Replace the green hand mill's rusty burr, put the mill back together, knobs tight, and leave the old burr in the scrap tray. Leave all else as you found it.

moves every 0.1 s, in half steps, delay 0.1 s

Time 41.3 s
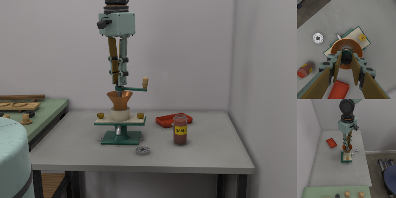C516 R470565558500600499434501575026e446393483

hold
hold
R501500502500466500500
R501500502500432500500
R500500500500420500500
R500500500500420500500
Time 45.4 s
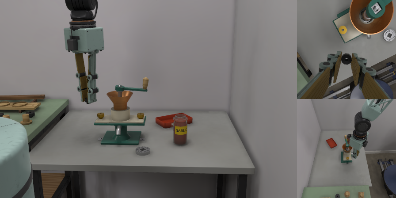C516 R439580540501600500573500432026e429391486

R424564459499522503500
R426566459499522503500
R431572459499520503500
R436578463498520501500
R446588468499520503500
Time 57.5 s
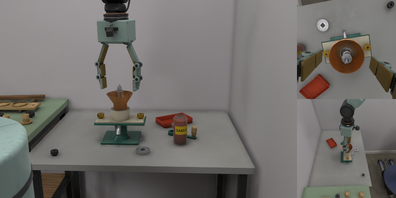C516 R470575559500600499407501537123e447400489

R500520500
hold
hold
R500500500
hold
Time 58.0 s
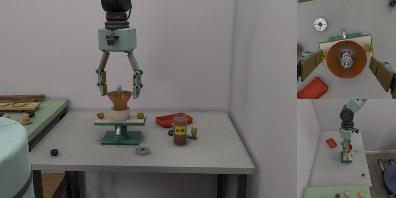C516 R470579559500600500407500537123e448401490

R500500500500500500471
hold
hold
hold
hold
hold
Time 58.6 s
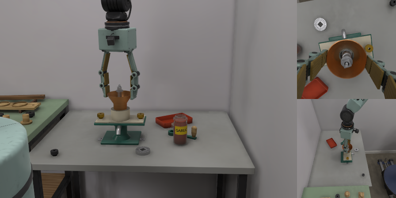C516 R470579559500600500407500537099e448401490

R500494500
R500480500500500500494
R500454500
R500426500
R500402500
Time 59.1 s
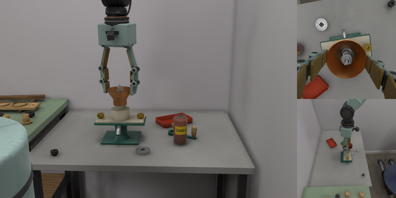C516 R470570559500600500407500537099e447395485

R500394500
R497402502
R492424505498502501500
R480458517498510501500
R464496530500518500500
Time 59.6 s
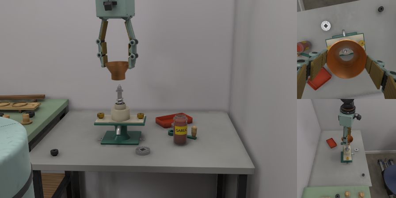C516 R468548560500600500408500540099e442385476

R455528538500524500500
R456544535500530500500
R461548532502536499500
R462550529503536501500
R463552531503536501500
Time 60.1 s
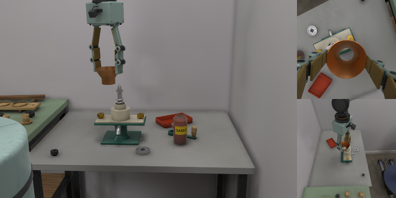C516 R457559569501600499424501565099e437393486

R463552531503536501500
R463552531503536501500
R463552528503536501500
R464552530503536501500
R463552528503536501500
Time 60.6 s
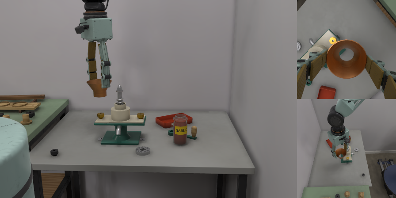C516 R447573577501600499451501587099e432404496

R463552528503538501500
R463552528503536501500
R464550530503536501500
R464552530501536502500
R464552530501536502500
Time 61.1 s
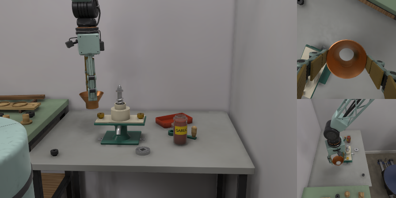C516 R437588585500600499484501599099e427417506

R466554529503536501500
R465556527504536500500
R462562529503536501500
R465564527503530501500
R474562522502518499500
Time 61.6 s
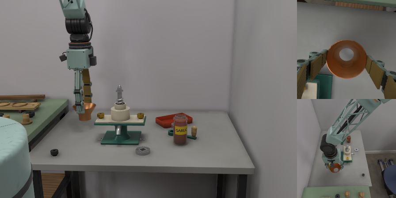C516 R427604592500600499517501599099e421432515

R483548514503508501500
R493532507
R498514501
R500504500
hold
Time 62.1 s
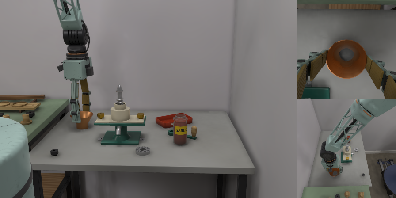C516 R425611594500600500520500598099e420437517

hold
R502504499500500500516
hold
hold
R499500498
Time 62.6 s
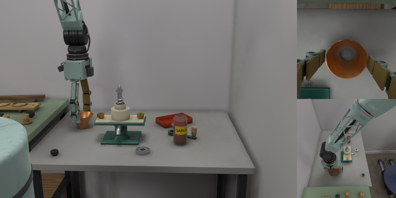C516 R425612594500600499520501598115e420438518

R500492500
R500480500
R501456497500502500460
R506432491500508500460
R512422485500518500460
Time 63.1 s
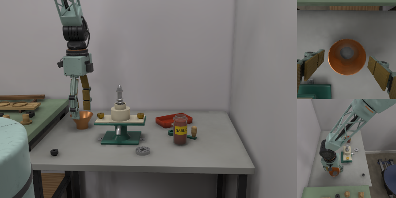C516 R426603594500600500523500597109e420431514

R517432478500528500460
R517444475498536501460
R519450474498538501460
R520452473497538499465
R520454473497538499500
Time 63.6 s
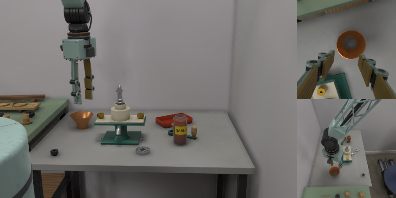C516 R430587587500600501552499585051e422416506

R520456473497536499500
R522456472498536501500
R521456470498536501500
R521456470497536499500
R521458470497538499500
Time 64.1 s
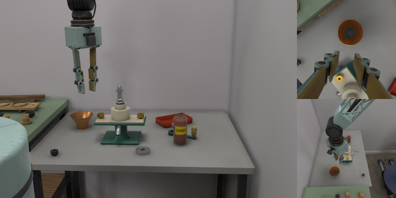C516 R436575579500600501578499563040e426405498

R523458469497538499500
R523456469498536501500
R523458469498536501500
R524460468497536499500
R525462465497536499500
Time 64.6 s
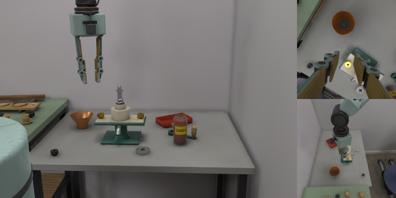C516 R443564571500600501595500532040e429394489

R527466464497536499500
R529474460497536499500
R527496464497534499500
R523526469498528501500
R516560480498518501500
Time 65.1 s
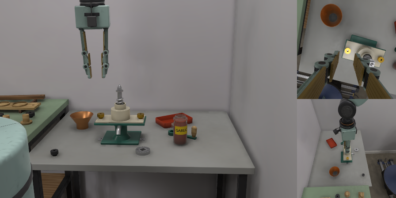C516 R450561561500600501600500500040e433389483

R508590490
R502606499
R500610500499500498500
R500598500
R500582500
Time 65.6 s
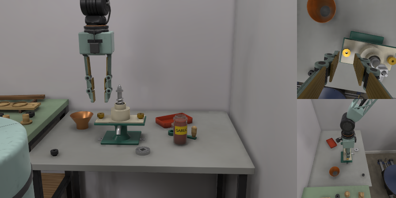C516 R451587560500600499600500497040e437405496

R500556500
R500536500
R501522497
hold
hold
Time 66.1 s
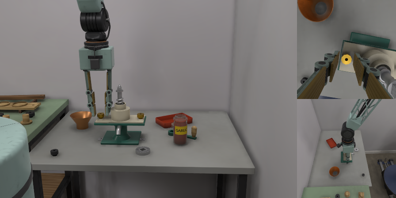C516 R451596560501600500600499498039e437411500

hold
R501502497500502500460
hold
hold
hold
hold
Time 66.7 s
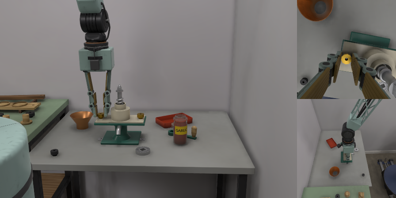C516 R451597560501600500600499497026e437411500

hold
R502500499498494501500
R502500499498466501500
R501500497500434500500
R501500497501418502500
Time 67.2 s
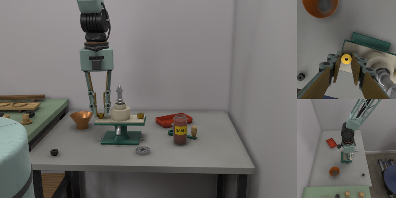C516 R451597560501600500598499522026e437411500

R501500497498416501500
R502500499497416499500
R502498499499416498500
R502498499500414500500
R502498499500416500500
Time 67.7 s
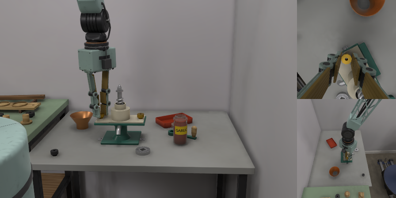C516 R451597560500600500547500588026e438411500

R502498499499416498500
R502498499499416498500
R502498499499414498500
R502498499500416500500
R502498499500416500500
